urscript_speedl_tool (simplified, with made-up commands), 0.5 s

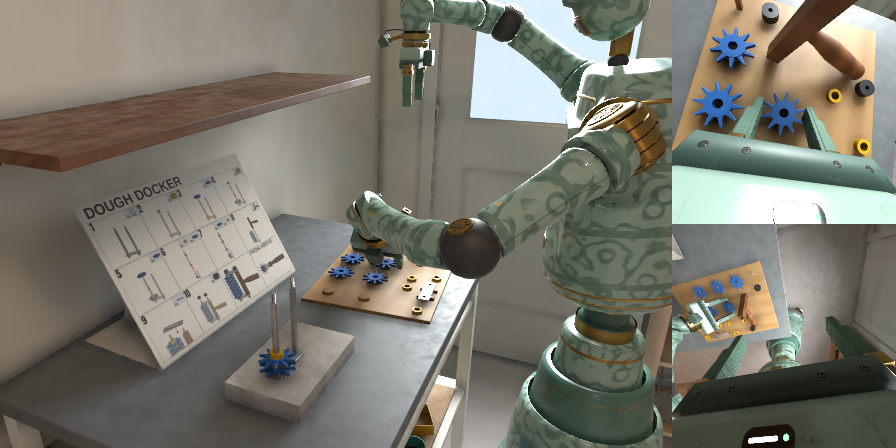R 189 191 1360, 0 100 0, 36 0 93, 110. L 110 528 1132, 24 77 59, 93 0 -37, 55. Base. Camera 552, 0 36 93, 100 1 0

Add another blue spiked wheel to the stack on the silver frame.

right: speedl(in_tool([0.000, 0.000, 0.000, 0.00, 0.00, 0.00]), a=5)
right: rq_move(0)
left: speedl(in_tool([-0.005, -0.002, -0.093, 0.14, 0.00, -0.16]), a=5)
left: rq_move(147)
set_base([0.000, 0.000, 0.000])
